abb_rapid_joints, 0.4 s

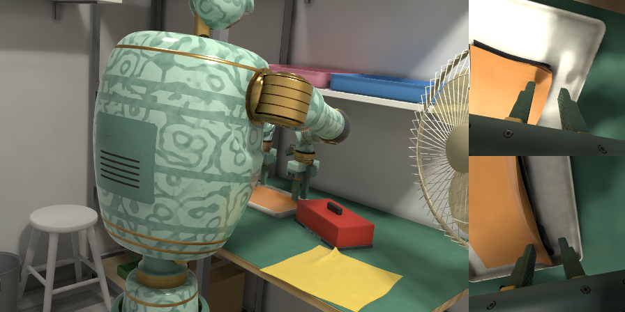R joints 84 2 -95 46 -123 89 -59, 597 -38 41, 0 2 -100, 98 -20 0, 34. L joints 77 10 -71 42 95 -99 -41, 632 145 39, 0 -1 -100, 98 -20 0, 34. Torso joints 281. Base. Camera -822 -763 519, 80 56 -22, 59 -80 8
T_ROB_R: MoveAbsJ [84.5,1.7,-94.7,46.2,-123.4,89.2,-59.0], vmax, fine, tool0;
T_ROB_R: g_MoveTo 33.7;
T_ROB_L: MoveAbsJ [77.1,9.9,-71.4,42.2,95.3,-98.9,-40.7], vmax, fine, tool0;
T_ROB_L: g_MoveTo 34.3;
Set_torso [280.5];
Set_base [0.0,0.0,0.0];

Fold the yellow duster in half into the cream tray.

T_ROB_R: MoveAbsJ [87.2,4.2,-94.9,52.4,-123.4,91.8,-56.7], vmax, fine, tool0;
T_ROB_R: g_MoveTo 39.7;
T_ROB_L: MoveAbsJ [78.3,12.9,-70.8,49.2,98.1,-103.9,-35.2], vmax, fine, tool0;
T_ROB_L: g_MoveTo 40.3;
